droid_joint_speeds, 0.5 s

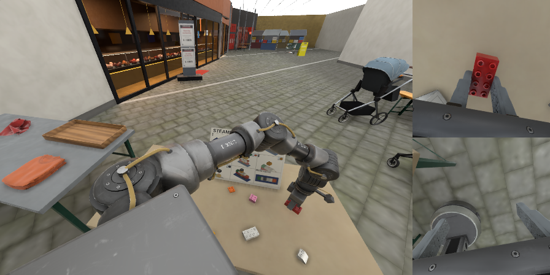R joints 106 52 -121 106 -70 5 142, 487 -400 162, 0 0 -100, 0 -100 0, 110. L joints 90 6 -121 63 -62 12 68, 616 133 66, 1 0 -100, -99 -13 -1, 31. Torso joints 751. Base. Head 56 36. Camera 99 71 693, 45 67 -59, 83 -55 0

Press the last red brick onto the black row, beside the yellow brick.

[0.00, 0.00, 0.00, 0.00, 0.00, 0.00, -0.01, 0.00, 0.11, 0.65, 0.06, 0.85, -0.04, -0.31, 0.30, 0.80, -0.001, 0.000, 0.000, 0.000, 0.00, 0.00]
